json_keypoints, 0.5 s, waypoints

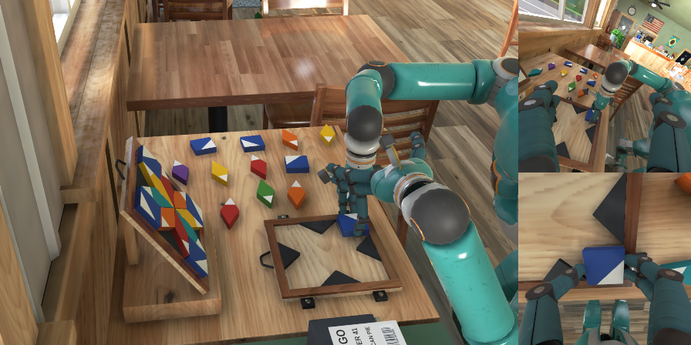R 485 80 34, 0 0 -100, 18 -98 0, 54, tips 0 -36 146, 12 35 147, -12 35 147. L 490 251 298, 20 -96 -21, -90 -26 35, 126, tips 0 75 145, 12 -74 147, -12 -74 147. Base. Camera 659 1076 801, 2 -84 -55, -100 -3 1
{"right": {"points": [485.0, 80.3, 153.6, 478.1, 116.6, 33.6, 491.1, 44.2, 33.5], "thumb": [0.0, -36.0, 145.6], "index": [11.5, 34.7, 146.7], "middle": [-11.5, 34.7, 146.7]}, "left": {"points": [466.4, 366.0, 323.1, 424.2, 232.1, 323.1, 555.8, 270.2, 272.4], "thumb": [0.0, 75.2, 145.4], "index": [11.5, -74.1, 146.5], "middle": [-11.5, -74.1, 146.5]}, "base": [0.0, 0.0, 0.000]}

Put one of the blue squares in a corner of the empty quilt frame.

{"right": {"points": [485.3, 80.7, 189.6, 476.5, 122.8, 69.6, 492.6, 38.0, 69.6], "thumb": [0.0, -41.8, 145.5], "index": [11.5, 40.4, 146.7], "middle": [-11.5, 40.4, 146.7]}, "left": {"points": [466.3, 366.1, 323.1, 424.0, 232.1, 323.1, 555.7, 270.2, 272.5]}}
